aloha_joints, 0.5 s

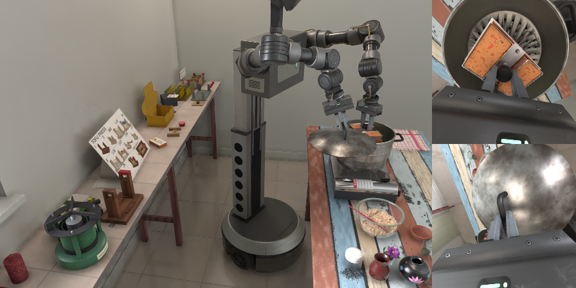R joints 121 40 -120 118 -61 -1 43, 545 -257 1171, 33 9 -94, -79 -52 -33, 11. L joints 106 0 -123 87 -58 18 -113, 544 46 1058, 0 0 -100, -94 33 0, 29. Torso joints 875. Base. Camera 1014 -1560 1794, -59 66 -46, 76 65 -4
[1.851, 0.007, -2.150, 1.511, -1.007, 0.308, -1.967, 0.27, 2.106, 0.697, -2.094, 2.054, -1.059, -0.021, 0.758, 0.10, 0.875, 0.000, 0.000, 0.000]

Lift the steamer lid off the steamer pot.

[1.804, -0.003, -2.177, 1.494, -0.978, 0.273, -1.971, 0.00, 2.106, 0.699, -2.094, 2.059, -1.059, -0.024, 0.760, 0.00, 0.877, 0.000, 0.000, 0.000]
